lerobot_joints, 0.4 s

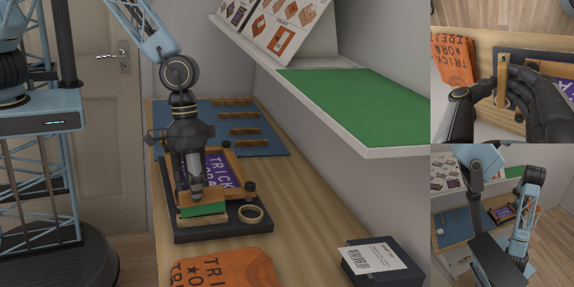R joints -38 32 8 106 -27 31 -108, 604 459 113, 29 5 -96, -95 13 -28, 15, tips 0 -20 175, 30 17 178, 0 18 177, -30 18 178. Torso joints 468. Base. Camera 1329 225 621, -83 32 -45, 34 94 4
{"j1.pos": -37.6, "j2.pos": 32.0, "j3.pos": 7.9, "j4.pos": 105.6, "j5.pos": -26.7, "j6.pos": 31.0, "j7.pos": -107.5, "grip.pos": 10, "thumb_x.pos": 0.0, "thumb_y.pos": -20.3, "thumb_z.pos": 175.2, "index_x.pos": 30.3, "index_y.pos": 17.4, "index_z.pos": 177.9, "middle_x.pos": 0.0, "middle_y.pos": 17.6, "middle_z.pos": 177.4, "ring_x.pos": -30.3, "ring_y.pos": 17.7, "ring_z.pos": 177.9, "t1.pos": 467.6, "forward.pos": 0.0, "left.pos": 0.0, "turn_left.pos": 0.0}

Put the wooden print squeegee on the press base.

{"j1.pos": -36.5, "j2.pos": 32.3, "j3.pos": 9.0, "j4.pos": 105.5, "j5.pos": -25.6, "j6.pos": 31.5, "j7.pos": -108.6, "grip.pos": 0, "thumb_x.pos": 0.0, "thumb_y.pos": -5.5, "thumb_z.pos": 169.6, "index_x.pos": 30.3, "index_y.pos": 7.7, "index_z.pos": 174.2, "middle_x.pos": 0.0, "middle_y.pos": 8.8, "middle_z.pos": 173.8, "ring_x.pos": -30.3, "ring_y.pos": 7.7, "ring_z.pos": 174.0, "t1.pos": 467.6, "forward.pos": 0.0, "left.pos": 0.0, "turn_left.pos": 0.0}
